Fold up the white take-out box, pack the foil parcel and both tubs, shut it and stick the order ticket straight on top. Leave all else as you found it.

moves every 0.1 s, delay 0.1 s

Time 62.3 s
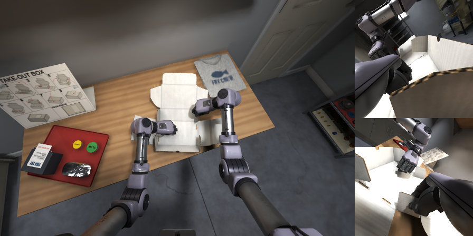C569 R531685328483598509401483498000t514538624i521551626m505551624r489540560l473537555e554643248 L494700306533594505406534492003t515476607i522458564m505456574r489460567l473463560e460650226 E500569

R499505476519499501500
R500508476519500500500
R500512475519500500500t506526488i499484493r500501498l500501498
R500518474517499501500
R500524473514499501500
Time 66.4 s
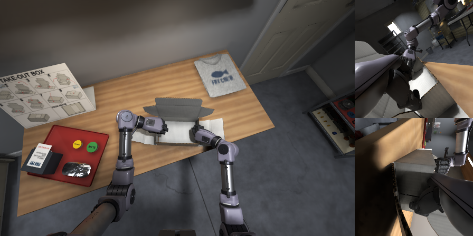C569 R531692312491556582400493494000t513540623i521552626m505552625r488543555l472541551e551652196 L482682301540592495409540511008t515481608i522458564m505456574r489460567l473463560e446650229 E500569

L499469496
L500480497
L500492498
hold
hold
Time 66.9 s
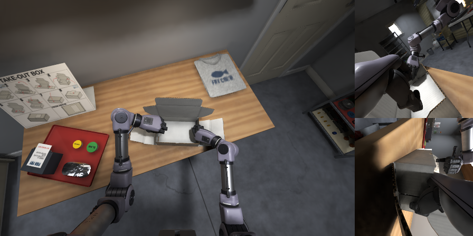C569 R531692312491556582400493494000t513540623i521552626m505552625r488543555l472541551e551652196 L482671300540591495409540511009t515481609i522458564m505456574r489460567l473463560e445651229 E500569

hold
Li500500501
Lt500502504i499505514m500500505
Lt500510512i499497543m500496523
Lt500522515i501466559m500472544
Lt500527510i505433545m500449545
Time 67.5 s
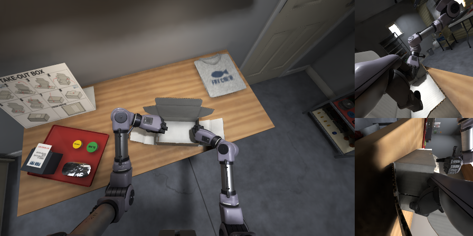C569 R531692312491556582400493494000t513540623i521552626m505552625r488543555l472541551e551652196 L482671300540591495409541511008t515484614i521464581m505457581r489460567l473463560e445651229 E500569

Li505446520m500442527
Li503468500
Lt500504499i501488497
Lm500495499
hold
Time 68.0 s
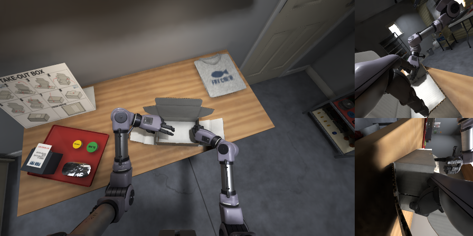C569 R531692312491556582400493494000t513540623i521552626m505552625r488543555l472541551e551652196 L482671300540591495409541511096t515511623i526398626m505395626r489460567l473463560e445651229 E500569

R500508497504499499500t506528486i498481491m500486491 L498499499t500498501i500503501m500502500
R500507498506499499500t507530485m500485491 L490494500t500494501i499507501m500506500
R500506498507500499500i498480491 L482490501500499499500t500491501i499510501m500509500
R500507498507500499500 L476491501t500489501i499510500m500511500
L475494501500499498500t500489501i499510500m500511500
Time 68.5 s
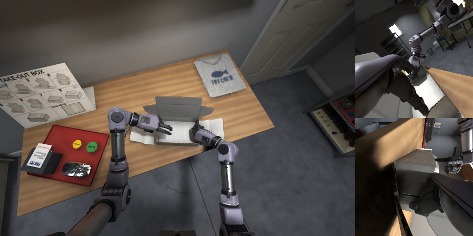C569 R531692312491554584400493494000t513540623i521551626m505552625r488543555l472541551e551652196 L477668300541591496409541510089t515506624i525404626m505401625r489460567l473463560e436650230 E500569

L475497501500499498500i499510499m500511500
L475500501499499498500i499510500m500511500
L475502501t500499498i499510500m500511500
L474503501500499499500t500495499i499510500m500511500
L475504501500498499500t500492500i499511500m500511500
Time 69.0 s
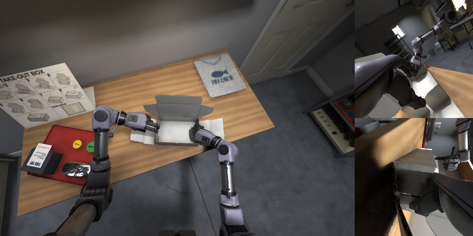C569 R531692312491554584400493494000t513540623i521551626m505552625r488543555l472541551e551652196 L464667302543590496410544509062t515496625i524420626m505419625r489460567l473463560e420647230 E500569

L475505501500498498500t500490500i499511500m500511500
L475506501t500489500i499505500m500505500
L475507501500499499500t500490500i500505500m500505500
L476508501500499499500t500489500m500504500
L476509501499499499500t500499500m500501500
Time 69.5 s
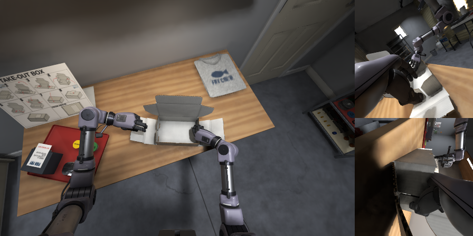C569 R531692312491554584400493494000t513540623i521551626m505552625r488543555l472541551e551652196 L451670303546589497411546507035t515481625i522432626m505431625r489460567l473463560e408642229 E500569

L477510501499499499500t500490498i499506498m500507498r500500498l500500499
L477511501500499499500t500498500i500500499m500501500r500500499l500499500
L478512501500499499500t500498500i500500499
L477513501500499499500t501490498i500503500m500503499r500500499l500500499
L478514501500499499500t500499500i500499501m500499500r500500501l500501500
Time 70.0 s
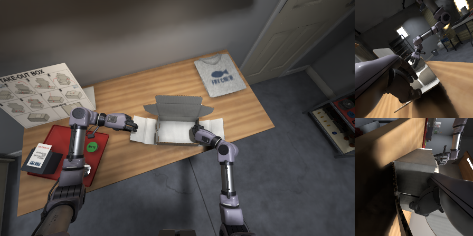C569 R531692312491554584400493494000t513540623i521551626m505552625r488543555l472541551e551652196 L440674304548588497412548505026t515475624i522434624m505434625r489460565l473462559e403639230 E500569

L480515501500499499500i500498501m500498500
L480516501t499504501m500497501l500500501
L481517500500499499500
L483519500
L491517500
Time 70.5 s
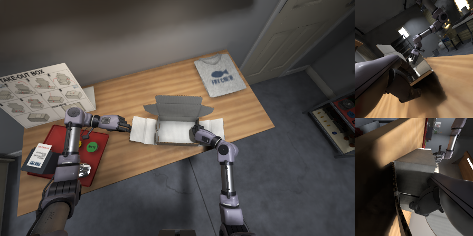C569 R531692312491554584400493494000t513540623i521551626m505552625r488543555l472541551e551652196 L428683305550587498414550503025t515473624i522433625m505433625r489460566l473463560e401636235 E500569

L513508499
L532497497
L541485497
L543478497
L544476497501500501500m500496502
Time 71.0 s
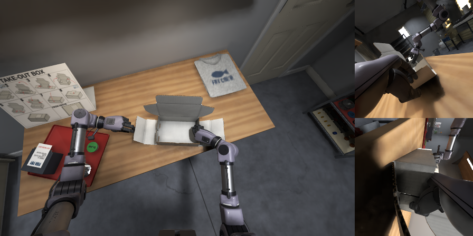C569 R531692312491554584400493494000t513540623i521551626m505552625r488543555l472541551e551652196 L439682305550587498413550504024t515473624i522433625m505436624r489460566l473462560e406641231 E500569

L544479496504500502500m500496502
L544485496508499505500m500496501
L542490495511499508500
L537495495512499510500m500499500
L533499496513498512500
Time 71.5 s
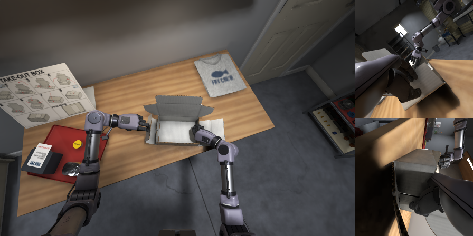C569 R531692312491554584400493494000t513540623i521551626m505552625r488543555l472541551e551652196 L458674305543590508410543508026t515473624i522433625m505431626r489460566l473462560e417647226 E500569

L530502496513497513500m500501500
L528506495513497512500
L521511494514497510500m500502499
L513517493515497509500
L507525494516497507500m500501500
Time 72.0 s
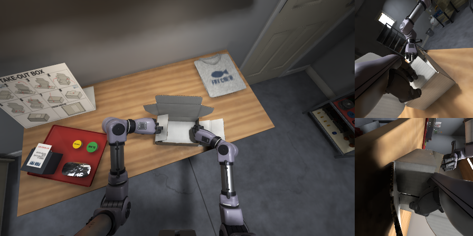C569 R531692312492554584400493494000t513540623i521551626m505552625r488543555l472541551e551652196 L473676304523591535403520511025t515473624i522435625m505433625r489460566l473462560e449653214 E500569

L503527495514497505500i500497501
L500519496508498504500
L500508497
hold
Lt500499500
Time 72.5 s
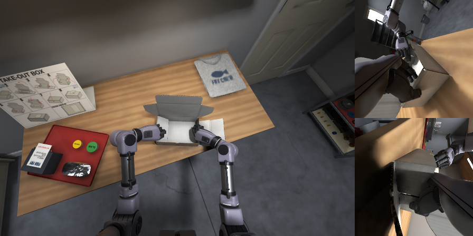C569 R531692312492554584400493494000t513540623i521551626m505552625r488543555l472541551e551652196 L474683303516586549401512510026t515474624i522431626m505433626r489460566l473462560e454652206 E500569

hold
L499505499i500501500
R500508497503499500500 L499511498
L500518498i500502500
L500522498500500501500i500502499
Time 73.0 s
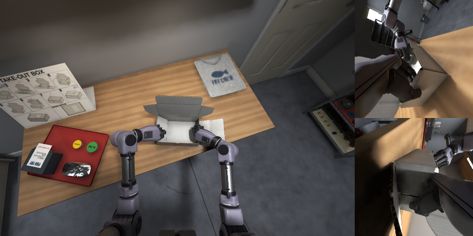C569 R531692312491554583400492494000t513540623i521551626m505552625r488543555l472541551e551652196 L474687303515586549401512510027t515474624i522431626m505433626r489460566l473462560e454653206 E500569

R500508498504499499500 L500519498i500503499
L500512498500500501500
hold
hold
L498504498i500501500m500502500
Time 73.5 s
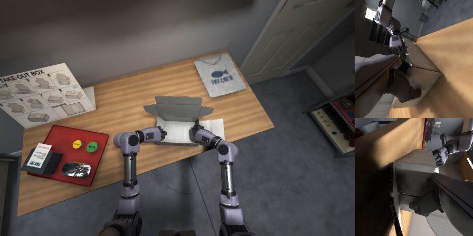C569 R531692312491554583400493494000t513540623i521551626m505552625r488543555l472541551e551652196 L474691303514586550401511510026t515474624i522432625m505433626r489460565l473462560e454652205 E500569

L497504498i500501500m500505500
L496504498i500499500m500506500
L495504499i500501500m500501500
L495504499t501487497i499507499m500506497r500501500l500500499
L494504499t503474491i499514496m500513493r500500498l500500497
L494505499499502497500t504467486i498519494m500518491
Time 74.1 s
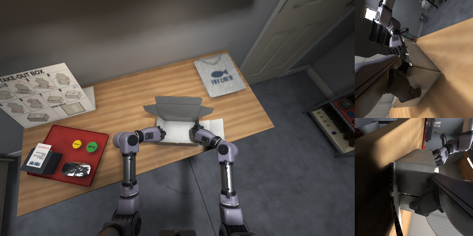C569 R531692312491555583400493495000t513540623i521551626m505552625r488543555l472541551e551652196 L473691303514586550401511510021t515470624i522432626m505436626r489459565l473462559e453653206 E500569

L495505498499503494500m500515493r500500497
L495504498499504493500i499516495m500516493r500499498l500500498
L495504498499504492500r500499498l500500498
L495504498499504492500r500499498l500500498
L496504497499504492500t504475489i499516494r500500498l500500498
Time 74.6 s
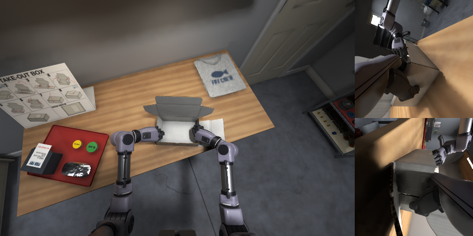C569 R531692312491554583400493494000t513540623i521551626m505552625r488543555l472541551e551652196 L472691304525584548403520516011t515464622i522436625m505438625r488456560l473462555e443653207 E500569

hold
L497503497m500517492l500499498
hold
hold
L498508497t504479492i499514495m500514493r500501499l500499498
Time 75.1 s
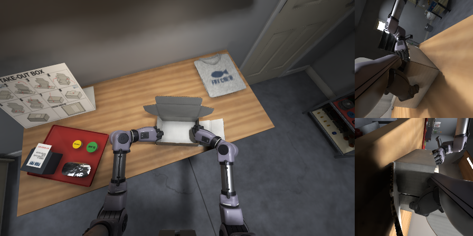C569 R531692312491554583400493494000t513540623i521551626m505552625r488543555l472541551e551652196 L472691303530583548405524518011t514463622i522436625m505438626r488455559l473462553e440653208 E500569

L498512497499500501500t503487496i499510497m500511495
L500514497499498503500t502489497i499507498m500508496r500501499
L503516497499497505500t502493498i500505498m500507497l500499499
L505518497498496507500t501495499i500504499m500505498
L507518497498496507500t501497499i500502499m500504498r500501499
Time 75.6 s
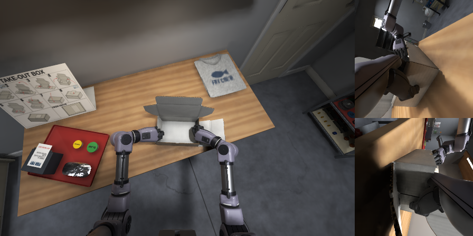C569 R531692312491554583400493494000t513540623i521551626m505552625r488543555l472541551e552652196 L472692304522584550403517515010t515464622i522439624m505440624r488455557l472460551e446653206 E500569

L506518497497497504500t501497500m500501499r500501499
Lt501497500i500498501r500501499
Ll500500501
Lt501495499m500499501r500501502
Lt501495499i500499500m500499501
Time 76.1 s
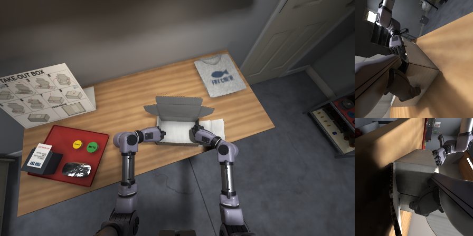C569 R531692312491554583400493494000t513540623i521551626m505552625r488543555l472541551e551652196 L473692304517585550402513512015t515470624i522438625m505442623r488457554l472460551e451653206 E500569

Lr500501503l500500501
Lt501495499
Lr500501504l500501501
L500514496498501498500t501490497i500502499m500502499l500501501
L498510496498502495500t502479493i499508498m500507497l500501501
L495506495497504493500t504468486i499513495m500512493
L494502496497505491500t504468486i499512496r500501501l500499499
L494499496498505491500t505468485i499511496m500512494
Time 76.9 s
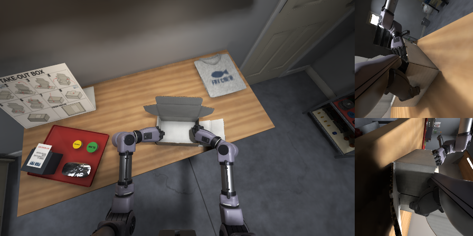C569 R531692312491554583400493494000t513540623i521551626m505552625r488543555l472541551e551652196 L473692304522584550403517515008t514467623i521443623m505444623r488456557l473461553e446653206 E500569

L495499496r500501499
L498499498t504471486i499511496m500513494l500500499
Li499513495m500515493r500500498
Lt504471487
Lm500516493
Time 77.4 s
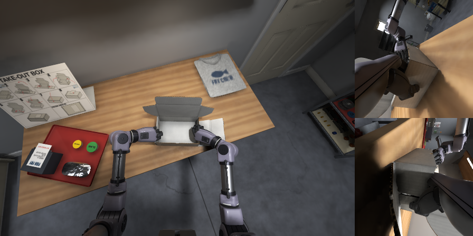C569 R531692312491554583400493494000t513540623i521551626m505552625r488543555l472541551e551652196 L471691303531583547405525519004t515463623i521444624m505444624r488456557l472460551e439653208 E500569

hold
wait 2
L499503498500499501500
L500507497500498502500t504471486i499514494m500516491
L500510496499498503500
L500513496499498504500
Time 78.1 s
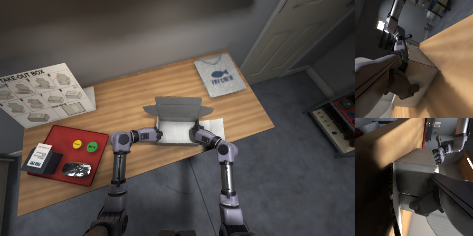C569 R531692312491554584400493494000t513540623i521551626m505552625r488543555l472541551e551652196 L471692303528583548404523517004t514462623i521443624m505444624r488456556l472460551e441653207 E500569

L500516495499498504500t505470485i499513495m500515492
L500518494499498504500
L499519494
hold
hold
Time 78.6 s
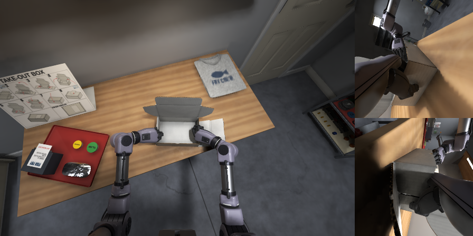C569 R531692312491554584400493494000t513540623i521551626m505552625r488543555l472541551e551652195 L471692303524583550403519515003t514461622i521442624m505443625r488456556l472460551e444653205 E500569

hold
R501505497t503516494i499490496m500492496
R501502497t500499500i500499500m500499500
Ri500501500m500501500
R501500496
R502488491t500501499i500501500m500501499
R504473486t500501500i500504501m500502500
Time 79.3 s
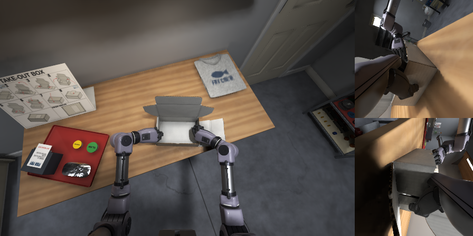C569 R531691312491553584400493494001t513536624i521551626m505553625r488543555l472541551e552652195 L471692303524583550403519515003t514461622i521442624m505443625r488456556l472460551e444653205 E500569

R506460483501499500500t500497499i501507500m500505500r500500501
R509454484499499501500t501492500i502516499m500509500r500498505l500498504
R516455489493498503500t502488500i502516498m500511500r500497506l500499504
R524461494486497505500t502492501i501512499m500509500r500497507l500499504
R529471498483497506500t501497501i500504501r500499506l500499504
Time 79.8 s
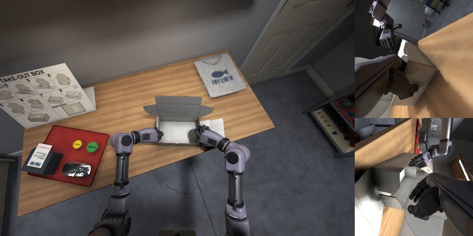C569 R536670305488557581401490492022t514527624i522566625m505563625r489540561l472539554e563651191 L471692303524583550403519515003t514461622i521442624m505443625r488456556l472460551e444653205 E500569

R530480498482497507500t501501501i500500501l500499504
R529489497483496508500l500499504
R529494496483496508500l500499502
R529498496483496507500
R529502497482497507500
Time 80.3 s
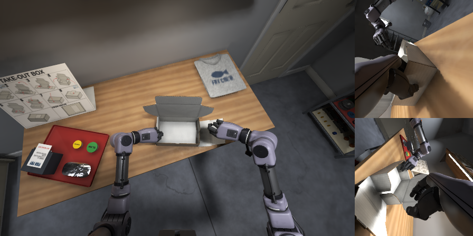C569 R549662303476575561403476491025t515527625i522567626m505567625r489540565l473538559e595643200 L471692303524583550403519515003t514461622i521442624m505443625r488456556l472460551e444653205 E500569

R530506498482497507500
R529510497483496507500
R529515497483496507500
R530519497482497507500
R528524497482497507500
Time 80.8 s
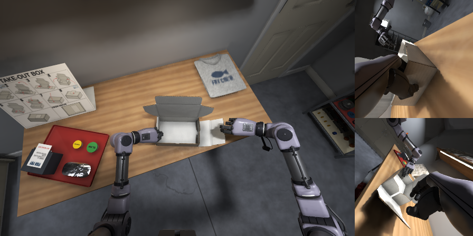C569 R564666302463586534408462495025t515527625i522567626m505567625r489540565l473538559e613632209 L471692303524583550403519515003t514461622i521442624m505443625r488456556l472460551e444653205 E500569

R528529497483496506500
R527538497483496506500
R524541497485497505500
R513529497491498503500
R504512497
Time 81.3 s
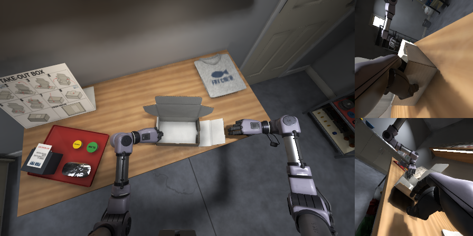C569 R577682300450587505413450503025t515527625i522567626m505567625r489540565l473538559e607634224 L471692303524583550403519515003t514461622i521442624m505443625r488456556l472460551e444653205 E500569

R501503497499500499500
hold
R498501498
R483501499500499499500
R466499500
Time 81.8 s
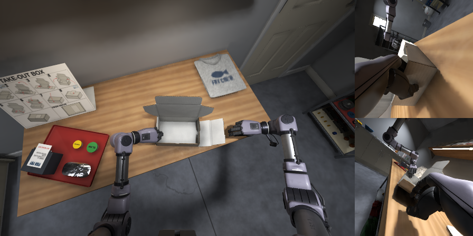C569 R578685300450586502414450504025t515527625i522567626m505567625r489540565l473538559e605635226 L471692303524583550403519515003t514461622i521442624m505443625r488456556l472460551e444653205 E500569

R457490500500499500500
R458480499
R460476498501499500500m500501501
R458478498502500499500
R457483498506500496500
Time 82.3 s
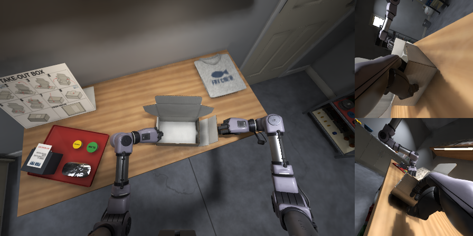C569 R556677301451587502413451501025t515527625i522567626m505567625r489540565l473538559e595642222 L471692303524583550403519515003t514461622i521442624m505443625r488456556l472460551e444653205 E500569

R459489497510501492500
R462493497513501489500
R466498496513502487500
R470502497512502487500
R473505496512503487500
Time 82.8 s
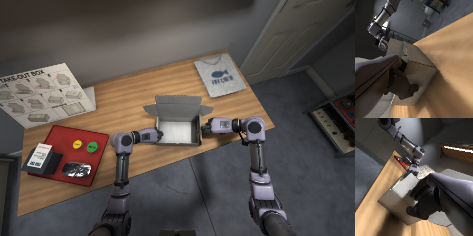C569 R538673301464592518407465496025t515527625i522567626m505567626r489540566l473538559e578650217 L471692303524583550403519515003t514461622i521443624m505443625r488456556l472460551e444653205 E500569

R478510495513503488500
R484516493514504490500m500501500
R492524493515503492500i500505501
R497530493515502493500i500505502
R500523495510501495500i500505501
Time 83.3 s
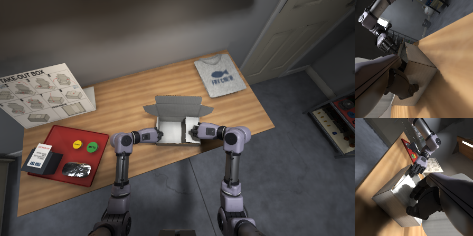C569 R529679301484588545401485496025t515527625i522565625m505567625r489540566l473538559e548653204 L471692303524583550403519515003t514461622i521442624m505443625r488456556l472460551e444653205 E500569

hold
hold
R501503497
R501504497i500499500
R501510497i500498500
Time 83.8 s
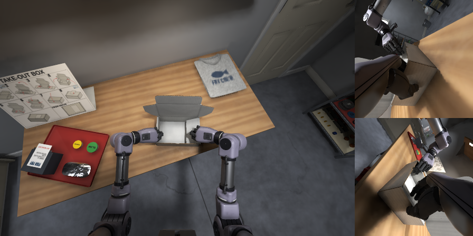C569 R529683301487585550401488496027t515527625i522570626m505567625r489540566l473538559e547652202 L471692303524583550403519515003t514461622i521442624m505443625r488456556l472460551e444653205 E500569

R501517497499500499500
R500522497i500497500
R500522497500501498500
R501516497
Ri500496499
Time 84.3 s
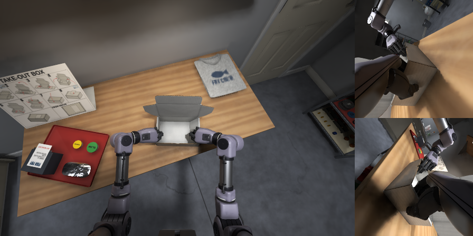C569 R529691301489586550401489497027t515527625i522569626m505567625r489540566l473538559e546652201 L471692303524583550403519515003t514461622i521442624m505443625r488456556l472460551e444653205 E500569

Ri500496499
Ri500496499
Ri500496499
hold
Rt500503500i500498500m500498500
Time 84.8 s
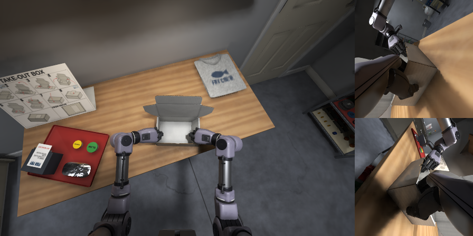C569 R529691301489586550401490497026t515527625i522568626m505567625r489540566l473538559e546652201 L471692303524583550403519515003t514461622i521442624m505443625r488456556l472460551e444653205 E500569

R502501497t500506500i500499500m500495500
R503501497m500495500
R504501497t500500499m500497500
Rt501514496i499491498m500493497r500500499l500500499
R503501498t503526490i499485496m500487494r500500497l500500497
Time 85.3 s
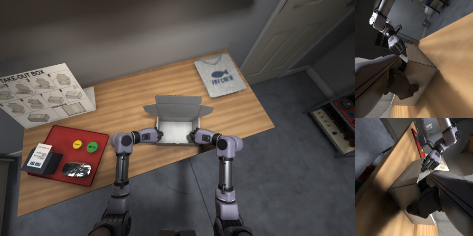C569 R530691300489586550401490497022t515530625i522568626m505565626r489540566l473538559e547652201 L471692303524583550403519515003t514461622i521442624m505443625r488456556l472460551e444653205 E500569

R504501498500499501500t504534485i498481494m500483492
R504501497500498503500t504531486m500484492r500500497
R504501497500497505500i498481494m500483492r500500497l500500498
R504501497500496507500i498481493l500500498
R504501497500496507500i498480493m500482491r500500497l500500498
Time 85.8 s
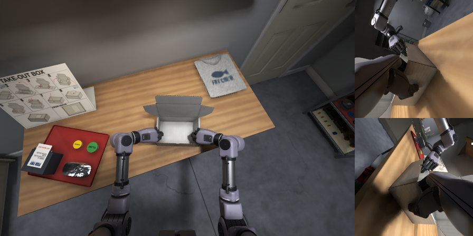C569 R531692300483585550401485494015t515536623i522567626m505564626r489540561l473538556e554653201 L471692303524583550403519515003t514461622i521442624m505443625r488456556l472460551e444653205 E500569

R504501497500496507500r500501497l500501498
R503501497500496507500
Rr500501498l500501498
hold
Rt503523490i499490497m500488495r500501498l500501498
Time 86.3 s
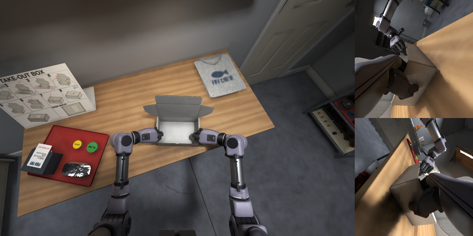C569 R531692300473583549404476488004t515540622i522559624m505559623r488541558l473538553e562653202 L471692303524583550403519515003t514461622i521443624m505443625r488456556l472460551e444653205 E500569

Rt504527487i499489496m500487494
R500501496r500501499l500501499
R500504496499500499500i499488495r500501499l500501499
R499507495499501498500
R499509494499502497500
R499512493499502497500
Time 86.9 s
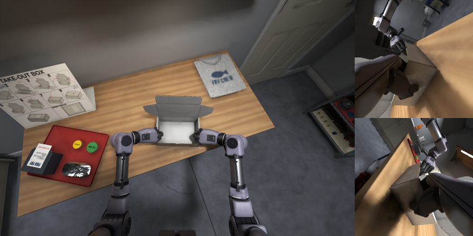C569 R531692300475583550403477489004t514540622i522559624m505559624r488543556l472540551e560653202 L471692303524583550403519515003t514461622i521443624m505443625r488456556l472460551e444653205 E500569

R499515493499502496500
R499517492499502496500
hold
R499517492
hold
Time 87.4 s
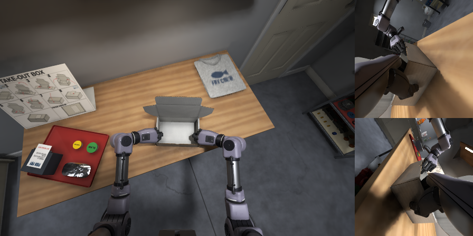C569 R531693300480583551402481492004t514541622i522559624m505559624r488543556l472540551e557653200 L471693303524583550403519515003t514461622i521443624m505443625r488456555l472460551e443653205 E500569

hold
R500509494t504519492i499491497m500490496 L500509496t504479491i499510496m500511495
R500502497t501506498i500497499m500497499 L500503498t501494498i500503499m500503499
R500501498t500499500i500501500m500500499 L500501499t500501500i500499500m500500499
R500501498m500500499 Lm500499500
Rt500499500m500500499 Lt500501500
